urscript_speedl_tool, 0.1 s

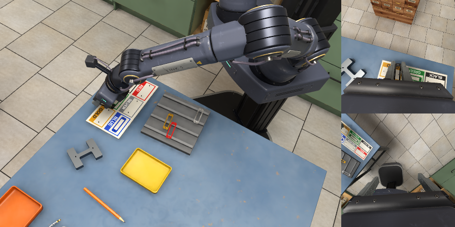R -12 524 901, 0 100 0, -32 0 95, 110. L -134 753 551, -47 86 17, 34 1 94, 16. Camera 811, 9 82 56, 99 -11 0

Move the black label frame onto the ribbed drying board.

speedl(in_tool([0.000, 0.000, 0.000, 0.00, 0.00, 0.00]), a=5) # right
rq_move(0) # right
speedl(in_tool([-0.070, -0.015, -0.037, 0.38, 0.00, -0.65]), a=5) # left
rq_move(224) # left
